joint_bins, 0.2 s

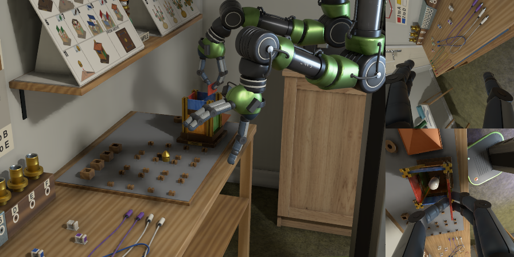R joints -6 -14 121 -14 -73 -148, 421 -196 212, -3 11 -99, -91 41 7, 0, tips 0 -8 145, 12 9 147, -12 9 147. L joints 29 -7 121 1 -109 -5, 461 419 272, 65 29 -71, -65 -29 -71, 126, tips 0 75 145, 12 -74 147, -12 -74 147. Torso joints 749. Base. Camera 544 1637 790, -3 -93 -37, -100 3 0

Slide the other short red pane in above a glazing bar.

131 126 128 130 130 126 0 128 128 128 128 128 128 128 128 128 128 128 128 128 128 128 255 128 128 128 128 128 128 128 128 128 128 128 128 128
